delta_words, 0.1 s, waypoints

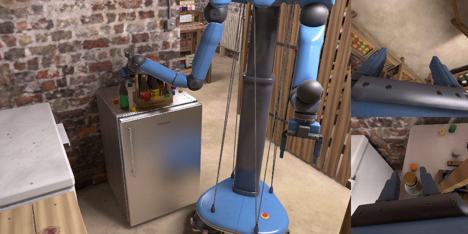R -321 582 1711, -52 63 58, 74 0 67, 44. L 407 576 861, -8 97 -21, 94 0 -35, 94. Base. Camera 1626, -1 44 90, 100 1 0

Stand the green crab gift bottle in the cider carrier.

R down 3 tipaway 1 L right 0 tipaway 0 B500500500
